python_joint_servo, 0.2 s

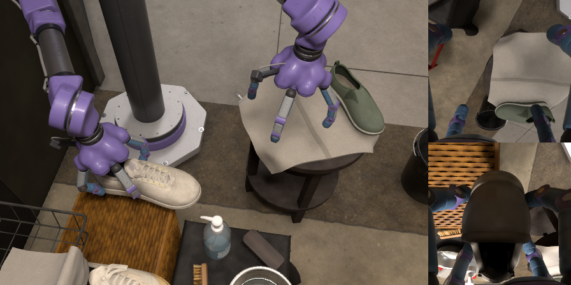R joints 22 -6 64 152 100 45, 620 -157 666, 5 15 -99, -29 95 13, 106, tips 0 -65 178, 56 3 178, 3 60 178, -64 -2 178. L joints 31 4 69 50 -125 87, 655 279 784, -1 -5 -100, -72 -70 5, 175, tips 0 97 179, 97 0 179, 0 -97 179, -97 0 179. Camera 1150 -99 1517, -53 19 -83, 35 94 -1
right.servo_j([0.388, -0.104, 1.121, 2.660, 1.748, 0.777])
right.gripper.move(0.106)
right.move_thumb(0.000, -0.065, 0.178)
right.move_index(0.056, 0.003, 0.178)
right.move_middle(0.003, 0.060, 0.178)
right.move_ring(-0.064, -0.002, 0.178)
left.servo_j([0.545, 0.064, 1.196, 0.877, -2.186, 1.526])
left.gripper.move(0.175)
left.move_thumb(0.000, 0.097, 0.179)
left.move_index(0.097, 0.000, 0.179)
left.move_middle(0.000, -0.097, 0.179)
left.move_ring(-0.097, 0.000, 0.179)

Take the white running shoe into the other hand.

right.servo_j([0.447, -0.132, 1.070, 2.650, 1.789, 0.621])
right.gripper.move(0.091)
right.move_thumb(0.000, -0.036, 0.171)
right.move_index(0.018, -0.013, 0.163)
right.move_middle(-0.009, 0.029, 0.169)
right.move_ring(-0.021, 0.003, 0.164)
left.servo_j([0.551, 0.040, 1.184, 0.870, -2.181, 1.394])
left.move_index(0.098, 0.000, 0.179)
left.move_middle(0.000, -0.098, 0.179)
left.move_ring(-0.098, 0.000, 0.179)
